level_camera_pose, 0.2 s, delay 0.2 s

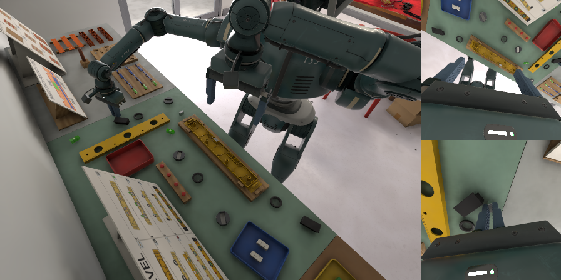R -370 685 688, 0 100 -1, -90 0 44, 9. L 69 349 381, 0 100 0, -85 0 52, 110. Base. Camera 707, 4 77 63, 100 -5 0
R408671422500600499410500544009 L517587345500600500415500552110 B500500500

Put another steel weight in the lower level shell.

R408667422500600499410500544005
